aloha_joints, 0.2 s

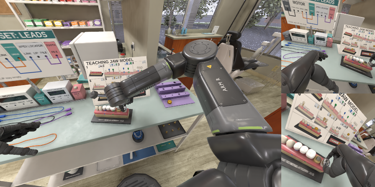R joints 112 21 -112 114 67 -86 120, 452 -68 91, 0 0 -100, 90 -43 0, 13, tips 15 28 124, 15 66 125, 7 45 63, -11 42 56, -22 42 51. L joints 85 104 -82 141 79 -34 74, 356 267 172, 18 -68 -71, -97 -26 0, 96, tips 15 12 123, 21 -106 124, 4 -106 125, -13 -107 122, -28 -104 102. Torso joints 294. Base. Head -21 39. Camera 90 -28 512, 70 -27 -66, -35 -94 2
[1.487, 1.817, -1.436, 2.453, 1.387, -0.602, 1.290, 1.00, 0.015, 0.012, 0.123, 0.021, -0.106, 0.124, 0.004, -0.106, 0.125, -0.013, -0.107, 0.122, -0.028, -0.104, 0.102, 1.947, 0.363, -1.960, 1.988, 1.177, -1.505, 2.100, 0.13, 0.015, 0.028, 0.124, 0.015, 0.066, 0.125, 0.007, 0.045, 0.063, -0.011, 0.042, 0.056, -0.022, 0.042, 0.051, 0.294, 0.000, 0.000, 0.000, -0.359, 0.688]

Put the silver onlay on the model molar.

[1.487, 1.817, -1.436, 2.453, 1.387, -0.602, 1.290, 1.00, 0.015, 0.012, 0.123, 0.021, -0.106, 0.124, 0.004, -0.106, 0.125, -0.013, -0.107, 0.122, -0.028, -0.104, 0.102, 1.947, 0.363, -1.960, 1.988, 1.176, -1.505, 2.100, 0.14, 0.015, 0.026, 0.124, 0.015, 0.067, 0.125, 0.007, 0.045, 0.063, -0.011, 0.043, 0.055, -0.021, 0.041, 0.051, 0.294, 0.000, 0.000, 0.000, -0.359, 0.688]
